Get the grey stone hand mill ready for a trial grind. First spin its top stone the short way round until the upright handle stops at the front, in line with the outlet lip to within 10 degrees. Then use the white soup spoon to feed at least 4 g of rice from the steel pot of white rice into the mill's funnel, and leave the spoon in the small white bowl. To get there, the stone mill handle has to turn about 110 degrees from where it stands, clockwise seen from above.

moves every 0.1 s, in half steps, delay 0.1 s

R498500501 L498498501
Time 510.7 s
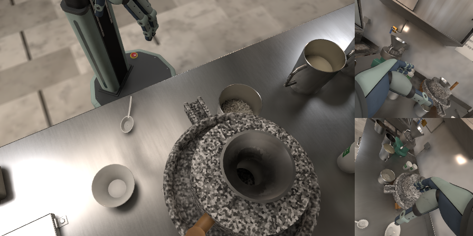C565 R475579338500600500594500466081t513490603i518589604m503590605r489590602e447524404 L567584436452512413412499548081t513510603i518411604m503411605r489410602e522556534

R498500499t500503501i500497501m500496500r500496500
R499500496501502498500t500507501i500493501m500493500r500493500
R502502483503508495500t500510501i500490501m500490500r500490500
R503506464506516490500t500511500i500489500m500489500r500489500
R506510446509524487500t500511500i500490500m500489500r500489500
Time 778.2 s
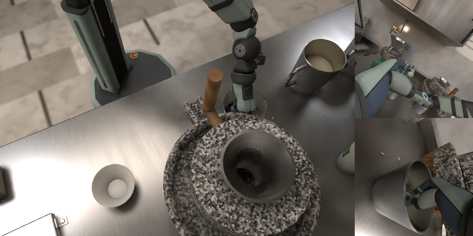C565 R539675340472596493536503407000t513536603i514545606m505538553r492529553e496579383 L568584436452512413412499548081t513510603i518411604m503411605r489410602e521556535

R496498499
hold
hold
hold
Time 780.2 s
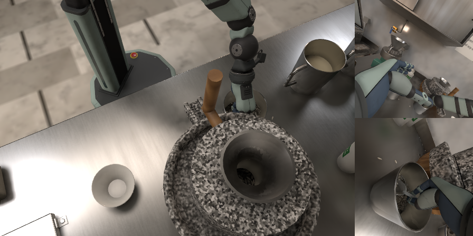C565 R539672339481598496532503405000t513536603i515545606m505538553r491531553e494575380 L568584436452512413412499548081t513510603i518411604m503411605r489410602e521556535

R497478503507520481500
R494482502508520477500
R494484502508520475500
R494484502509518473500
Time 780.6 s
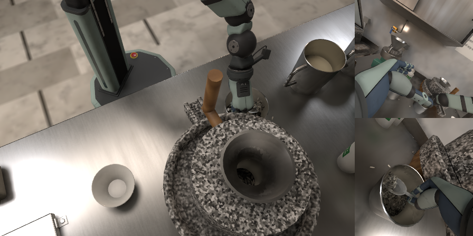C565 R539668340495600504518505402000t513536603i515545606m505538553r491531553e490570376 L568584436452512413412499548081t513510603i518411604m503411605r489410602e521556535

R492486500507514473500
R492488500505512474500r501498500
R494492502505508480500r502498499
R496494501504504491500
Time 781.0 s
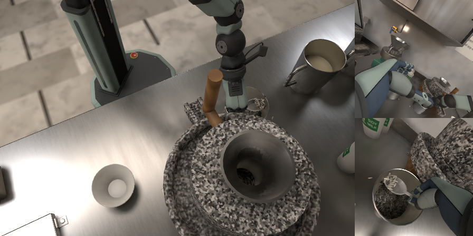C565 R539665340516598508508507401000t513537603i515545606m505538553r492530553e484566370 L568584436452512413412499548081t513510603i518411604m503411605r489410602e521556535

R496496501501502496500r501498499
R498498501
Rr499499501
hold
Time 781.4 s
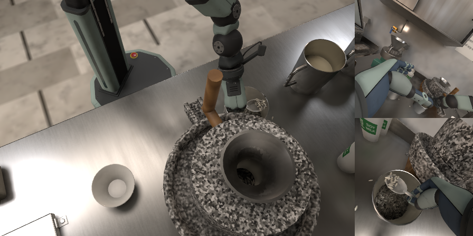C565 R539665341519598509507508401000t514537603i515545606m505538553r493528552e482565368 L568584436452512413412499548081t513510603i518411604m503411605r489410602e521556534

hold
hold
R498500499
hold
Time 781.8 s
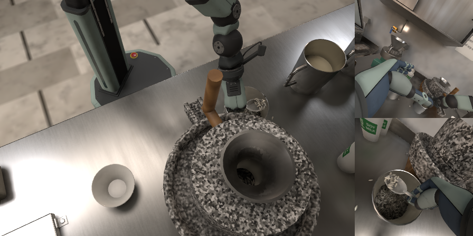C565 R539665340519598509508508401000t514537603i515545606m505538553r492528553e482565368 L568584436452512413412499548081t513510603i518411604m503411605r489410602e521556534

hold
R496498499
hold
hold
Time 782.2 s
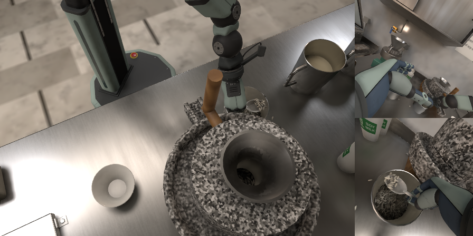C565 R539665340519598509508508401000t514537603i515545606m505538553r492528553e482565368 L568584436452512413412499548081t513510603i518411604m503411605r489410602e521556535

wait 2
R498496501
R499492502
R497486503498500501500
R497482505
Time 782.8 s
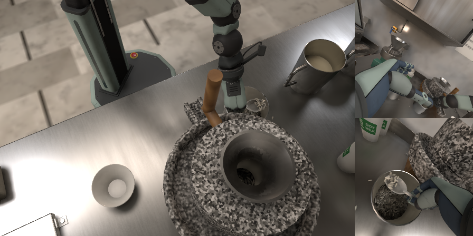C565 R539665340519598509508508401000t514537603i515545606m505538553r492528553e482565368 L568584436452512413412499548081t513510603i518411604m503411605r489410602e521556535

R495478505498500499500
R493474504
R493470504
R490466503
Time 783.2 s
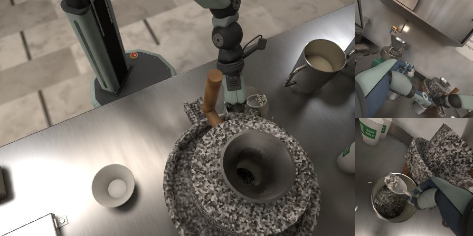C565 R538659341519598507508506400000t514537603i515545606m505538553r492528553e481561369 L568584436452512413412499548081t513510603i518411604m503411605r489410602e521556535

R490460503
R490458503500498500500
R494452500
R497446497500498500500
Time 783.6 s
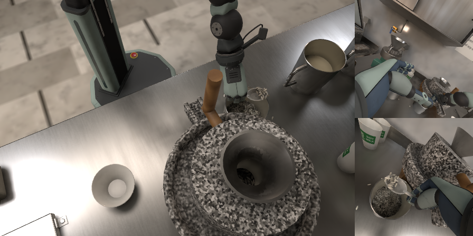C565 R536651341519598507508506401000t514537603i515545606m505538553r492528553e477555369 L568584436452512413412499548081t513510603i518411604m503411605r489410602e521556535

R498440494500498500500
R498438494500498500500
R498438494500498500500
R498438494500498500500
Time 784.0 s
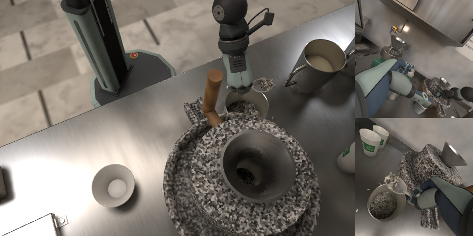C565 R536638340519598508510506401000t514537603i515545606m505538553r492528553e471549371 L568584436452512413412499548081t513510603i518411604m503411605r489410602e521556534

R500438494500496500500
R500438494
R499438490500498500500
R499442488500496500500
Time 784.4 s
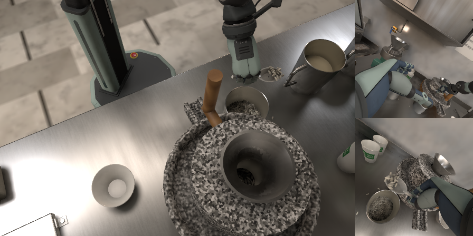C565 R537624339519598508512506401000t514537603i515545606m505538553r492528553e466543373 L568584436452512413412499548081t513510603i518411604m503411605r489410602e521556534

R499444482500496500500
R499446475500496500500
R498446469500494500500
R497448466500494500500
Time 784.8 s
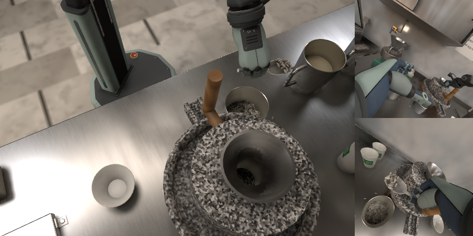C565 R537612334518598508515506401000t514537603i515545606m505538553r492528553e462539374 L568584436452512413412499548081t513510603i518411604m503411605r489410602e521556534

R496450464500494500500
R496454464500494500500
R494458462499494498500
R490464457499492498500
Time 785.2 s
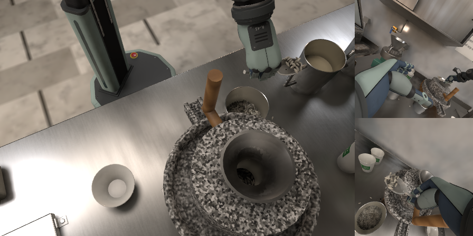C565 R537603327517598509519506402000t514537603i515545606m505538553r492528553e460539374 L568584436452512413412499548081t513510603i518411604m503411605r489410602e521556534

R487474452500492500500
R484482448500492500500
R481488445500492500500
R481490445500492500500
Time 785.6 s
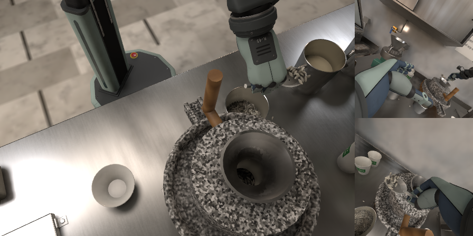C565 R535596316517598510525506403000t514537603i515545606m505538553r492528553e459540371 L568584436452512413412499548081t513510603i518411604m503411605r489410602e521556534

R479492446499492498500
R477494446499492498500
R475498449498492501500
R475502453498494501500
